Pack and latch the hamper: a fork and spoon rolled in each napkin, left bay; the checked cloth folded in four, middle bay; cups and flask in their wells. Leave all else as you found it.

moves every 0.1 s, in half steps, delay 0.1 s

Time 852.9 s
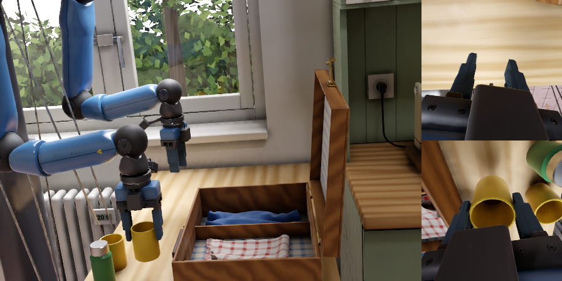C517 R449640534500600500401500511059e371587552 L463635632500600500465500406044e388585661

R515446489
R523452482
R534468475
R546482470
R552492470
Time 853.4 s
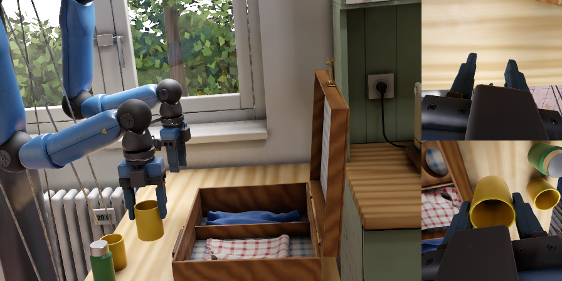C517 R454626530500600500401500511059e379587550 L463635632501600500465500406044e388585661

R552496470
R552496472
R554496475
R554498477
R554500477
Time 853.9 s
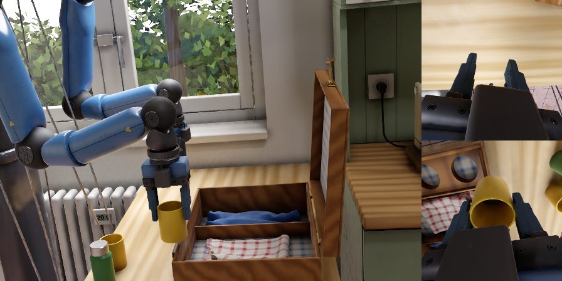C517 R468625522500600500401500511059e394584545 L463635632500600500465500406044e388585661

R554502479
R557502481
R557502483
R557502485
R557504487
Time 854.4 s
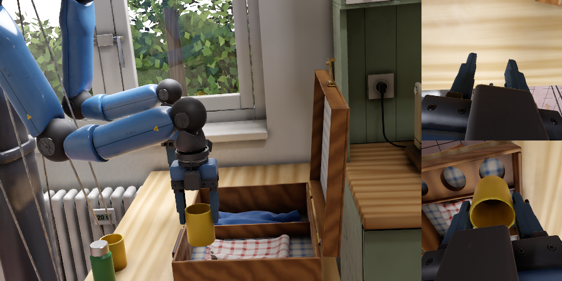C517 R484626516500600500401500511059e409579540 L463635632500600500465500406044e388585661

R557508489
R555512489
R553518492
R548530492
R538540495
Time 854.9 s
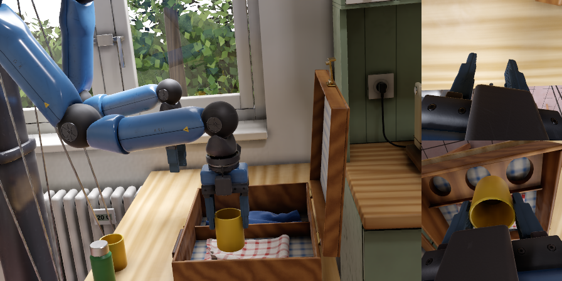C517 R499629513500600500401500511059e423571536 L463635632501600500465500406044e388585661

R524548496
R512552499
R504542500
R498528500
R498512500
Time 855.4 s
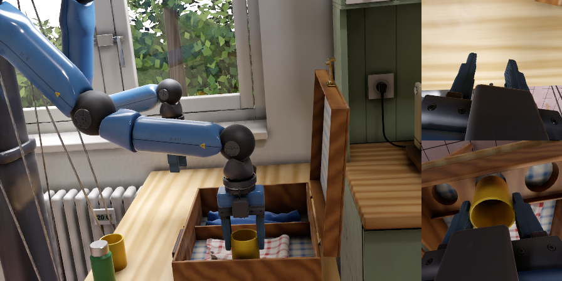C517 R505642512500600500401500511059e431565534 L463635632500600500465500406044e388585661

hold
hold
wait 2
R502502500
R504506500
R504506500
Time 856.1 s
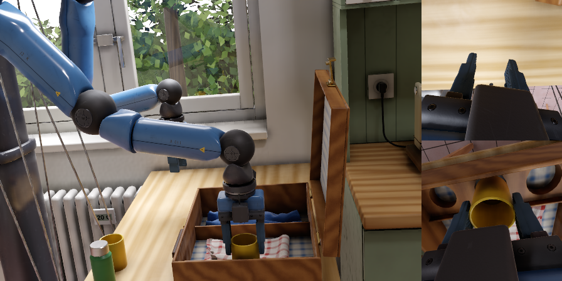C517 R505644512500600500401500511059e431564534 L463635632500600500465500406044e388585661

R502508500
R500508500
R500506500
R498506500
R498506500
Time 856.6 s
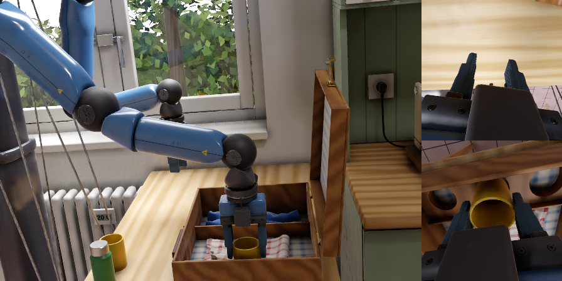C517 R506646512500600500401500511059e433563533 L463635632500600500465500406044e388585661

R500506500
R502508500
R500510500
R498510500
R500510500
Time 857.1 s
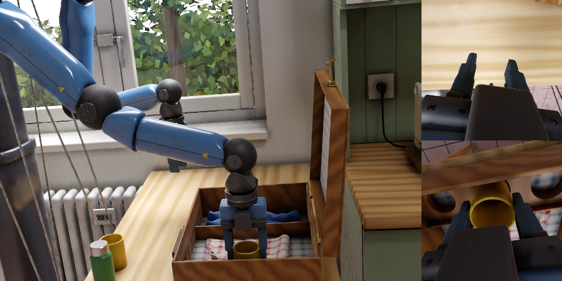C517 R506648512500600500401500511059e434562533 L463635632500600500465500406044e388585661

R500510500
R500510500
R500510500
R500508500
R500506500
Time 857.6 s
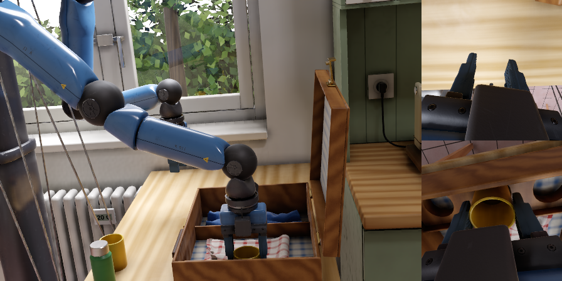C517 R506652512500600500401500511059e436559532 L463635632500600500465500406044e388585661

R500506500
R500504500
R498504502
R498506502
R498508500
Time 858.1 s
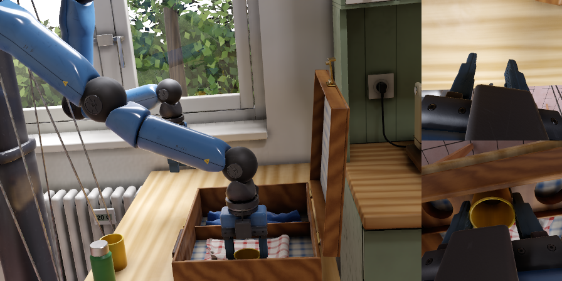C517 R506653512500600500401500511059e438558532 L463635632501600500465500406044e388585661

R500500500
hold
R500500500
hold
hold
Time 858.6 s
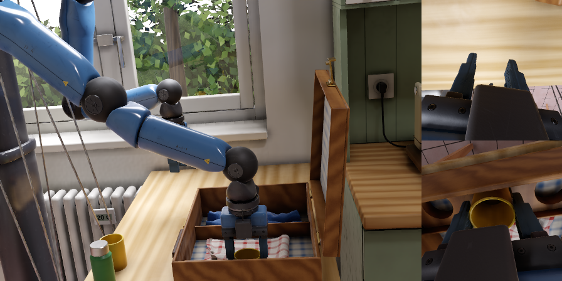C517 R506653512500600500401500511059e438558532 L463635632500600500465500406044e388585661

hold
R498500502500500500516
hold
R500500500
hold
